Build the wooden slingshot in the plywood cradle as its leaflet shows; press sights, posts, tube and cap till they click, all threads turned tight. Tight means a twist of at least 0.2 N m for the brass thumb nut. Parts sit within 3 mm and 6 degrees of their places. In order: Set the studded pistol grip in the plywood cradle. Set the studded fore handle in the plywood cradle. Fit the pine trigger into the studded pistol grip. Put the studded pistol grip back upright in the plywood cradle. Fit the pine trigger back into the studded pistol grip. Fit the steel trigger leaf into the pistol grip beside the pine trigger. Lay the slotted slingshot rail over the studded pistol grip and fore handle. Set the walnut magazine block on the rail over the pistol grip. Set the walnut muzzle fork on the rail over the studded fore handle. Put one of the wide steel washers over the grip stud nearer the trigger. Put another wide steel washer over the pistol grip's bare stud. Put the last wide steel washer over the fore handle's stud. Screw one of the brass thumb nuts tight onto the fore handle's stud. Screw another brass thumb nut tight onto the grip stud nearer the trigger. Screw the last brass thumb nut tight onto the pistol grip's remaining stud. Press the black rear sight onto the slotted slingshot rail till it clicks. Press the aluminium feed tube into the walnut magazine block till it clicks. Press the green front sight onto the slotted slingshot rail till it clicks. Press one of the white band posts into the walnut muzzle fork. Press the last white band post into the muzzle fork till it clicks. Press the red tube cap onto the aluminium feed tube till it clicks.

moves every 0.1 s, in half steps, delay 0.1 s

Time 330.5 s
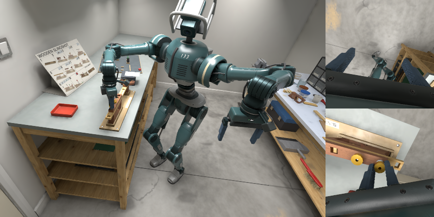C535 R444646447499600500542501409023e433595521 L576609363500600500400500505110e629566415

R498508501
hold
R500500500
hold
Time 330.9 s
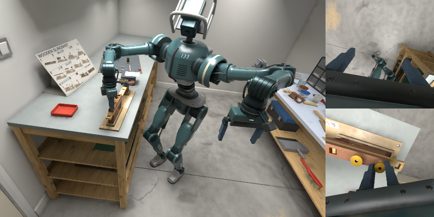C535 R444646447499600500542501409023e433595521 L576609363500600500400500505110e629566415

hold
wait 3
R500500500500548500500
R500500500500594500500
R498500501500612500500
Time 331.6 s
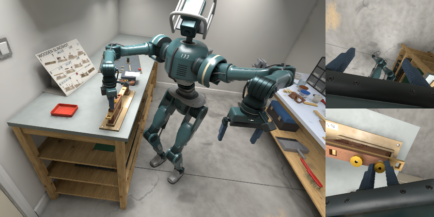C535 R444646447499600500520501402023e433595521 L576609363500600500400500505110e629566415

R498500501499614498500
R498500501499614498500
R500500500500614500500
R500500500500614500500
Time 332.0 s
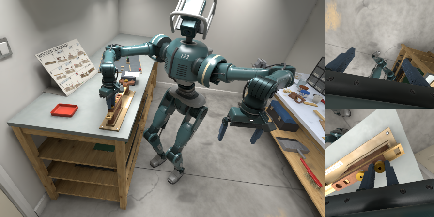C535 R444646447500600500442500419023e433596521 L576609363500600500400500505110e629566415

R501500502500614500500
R499500503500616500500
R499500503500616500500
R499500503500614500500
